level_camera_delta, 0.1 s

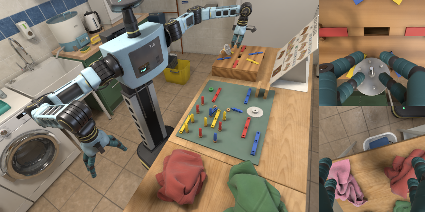R -292 518 323, 0 100 0, 73 0 69, 112, tips 19 -66 131, 19 66 131, -19 66 131, -19 -66 131. L 417 615 1160, -14 99 5, -52 -3 -85, 22, tips 19 19 131, 19 -19 131, -19 -19 131, -19 19 131. Base. Camera 776, -13 68 72, 98 19 0

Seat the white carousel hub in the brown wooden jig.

R500500500500500500500 L497520502499500500501i500499500m500500500r500500500 B500500500
